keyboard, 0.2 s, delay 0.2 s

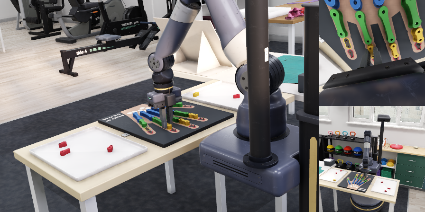R -26 547 1423, 0 100 0, 85 0 53, 12. Base. Camera 1375, -3 32 95, 100 10 0

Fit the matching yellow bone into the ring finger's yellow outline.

> z15
